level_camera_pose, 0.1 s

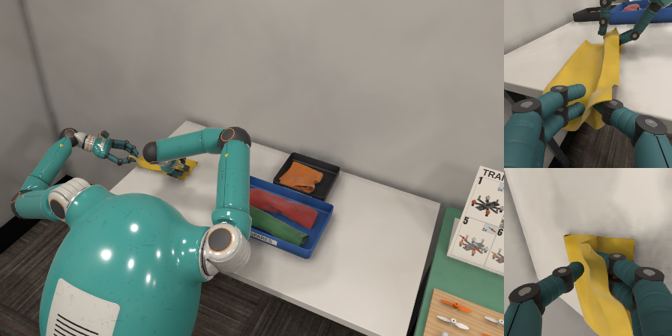R -204 1125 1364, 26 73 63, -34 68 -64, 7, tips 0 -13 146, 12 12 147, -12 11 146. L -390 1138 1423, 95 31 -2, -7 17 -98, 6, tips 0 12 145, 12 -11 146, -12 -10 146. Base. Camera 1163, 3 64 77, 100 -5 0
R449781591526573563466568436007t500500500i500500500m500500500 L402785606595531498493517402006t500500500i500500500m500500500 B500500500

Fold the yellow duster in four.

R449781591526573563466568436018t500495500i500506500m500506500 L402785604595531498493516402018t500506500i500493501m500493501
